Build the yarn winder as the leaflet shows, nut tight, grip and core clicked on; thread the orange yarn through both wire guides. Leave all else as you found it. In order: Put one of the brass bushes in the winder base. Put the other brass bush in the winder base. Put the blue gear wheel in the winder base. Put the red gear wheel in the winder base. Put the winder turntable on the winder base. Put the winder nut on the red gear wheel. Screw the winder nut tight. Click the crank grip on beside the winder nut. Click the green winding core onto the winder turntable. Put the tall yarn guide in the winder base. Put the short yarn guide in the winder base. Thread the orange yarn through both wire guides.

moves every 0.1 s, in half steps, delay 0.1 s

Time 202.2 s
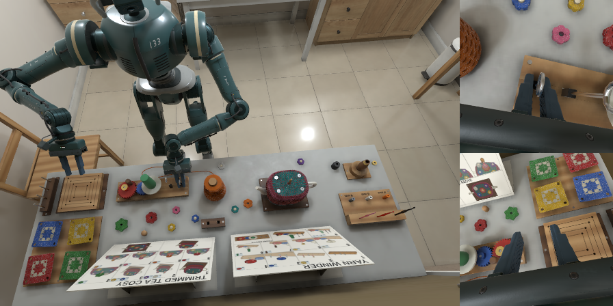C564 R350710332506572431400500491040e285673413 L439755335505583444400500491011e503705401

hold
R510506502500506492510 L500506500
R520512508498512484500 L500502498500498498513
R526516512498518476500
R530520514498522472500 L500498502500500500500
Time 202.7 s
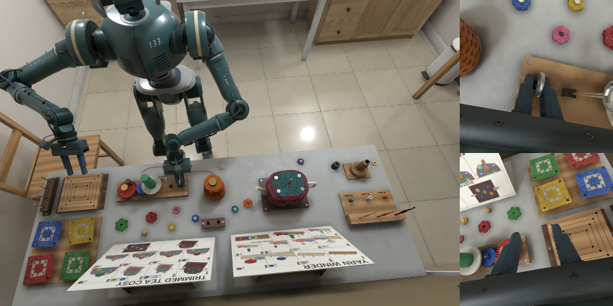C564 R353712333508571430400508497050e286675413 L439755335506583444400501491015e502706401

R532520514496522472500 L500478514
R532520514496522472500 L498462526
R534518514496522470500 L492458536500498500500
R532520514498522470500 L488464540502494502500
R532520516498522472500 L490478530506482502500e490492486
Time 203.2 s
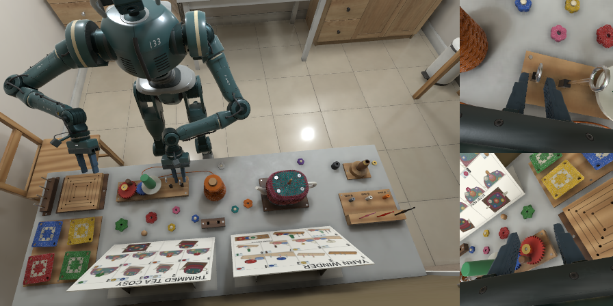C564 R362717337512566426408536517050e289683412 L438748341506583444401501490024e504705401

R532520516498522472500 L494492520508472504500e480484474
R530520514496522472500 L496498514510466504500e478480470
R532520514496522472500 L496500514510464504500e478476470
R532520514498522472500 L494500514510464506500e478474470
R532520514498522470500 L494502516510464506500e478474472
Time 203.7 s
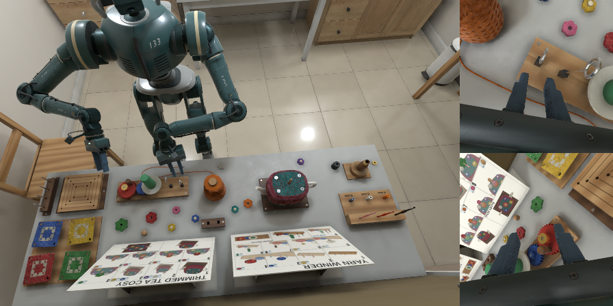C564 R371722341513561422427559534050e294694411 L437746346518587454407499462024e499699393

R532518514496520470500 L492504518510466504500e478474474
R530518516496520472500 L492504518510464504500e478472474
R530520516498522472500 L492504520510464506500e478474476
R532522514498522472500 L490502520510464506500e480474478
R532520514496522472500 L490502518508464506500e482474480
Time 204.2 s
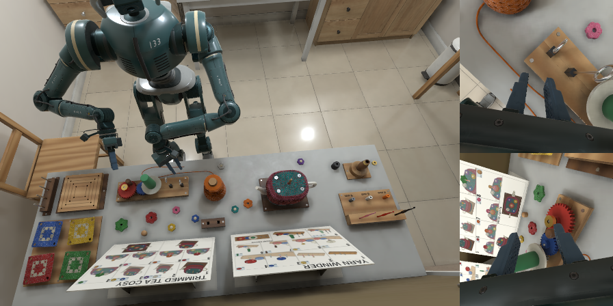C564 R379727345513556418454576545050e302707414 L435747351526592470425500433024e493692387

R532520516496522472500 L488502518506464508500e486484488
R530520516498522472500 L490504518504466510500
R530520514498520472500 L488504518504466510500
R526516512498518476500 L488504520506464510500
R520514512498514480500 L488504518504464510500
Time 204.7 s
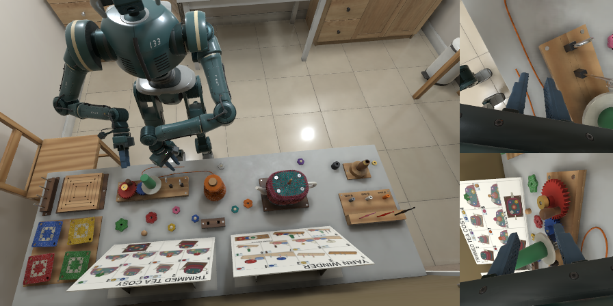C564 R387733349510551415486586550050e312719420 L432748356527595484452499412024e490693386

R512508508498508488500 L490504518504464510500
L488502518504466510500
L488504518504466510500
L488504516504466508500
L488504516504468508500
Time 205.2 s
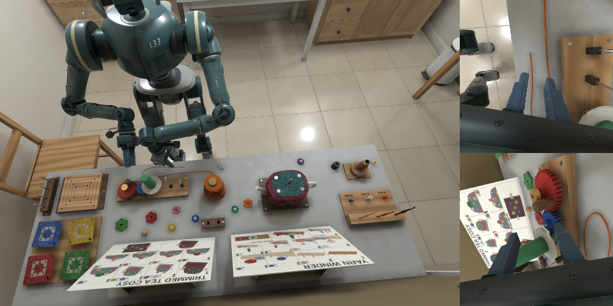C564 R389734350509550414495587550050e314720422 L429749361521598496484499401024e488698388

L490502512502474508500
L496502508502486504500
hold
hold
L494520496500500510491
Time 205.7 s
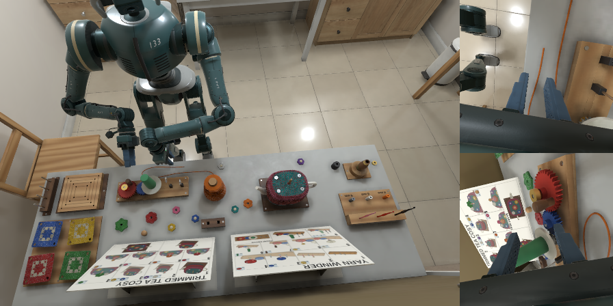C564 R389734350509550414495587550050e314720422 L427749363517598501500501400024e488699390

L490542492498502518500
L490554490498502522500
L488552492498502520500
L492540494500500514500
L498530498500500506500
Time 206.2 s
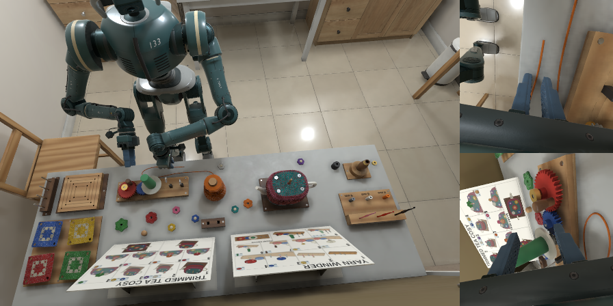C564 R389734350509550414495587550050e314720422 L424760361502600500498500400015e492705395

L500524498
L500522500
hold
L500512502500500500485
hold
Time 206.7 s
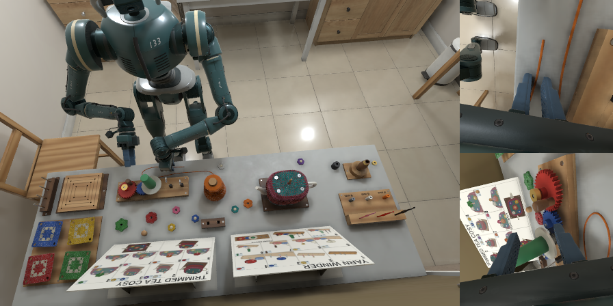C564 R389734350509550414495587550050e314720422 L424764361500600500498500400015e491706395

hold
L500512498
hold
hold
L500504496
L500490496
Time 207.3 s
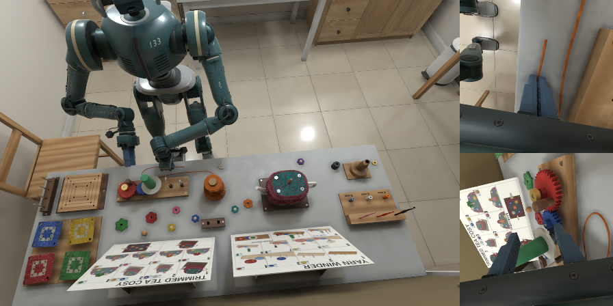C564 R389734350509550414495587550050e314720422 L424764362500600500498500400002e491706395

L500476496
L500466500
L500472502
L500486500
hold
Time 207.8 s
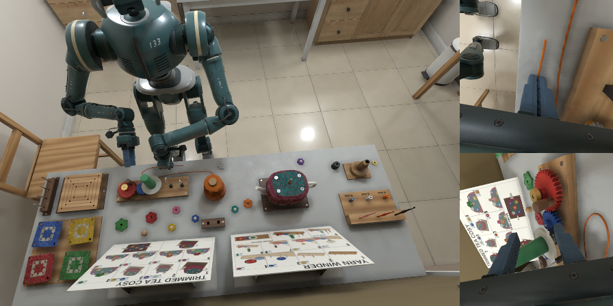C564 R389734350509550414495587550050e314720422 L424758361500600500498500400002e492704394

hold
hold
L502490502500510500500
L506480504500522500500
L510472504500530500500
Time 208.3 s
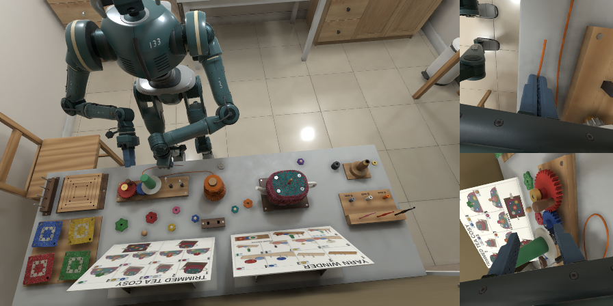C564 R389734350509550414495587550050e314720422 L425756362500600500490500400002e493703394

L510470506500534500500
L510468506500536500500
L512470506500536500500
L512468506500536500500
L512468506500536500500
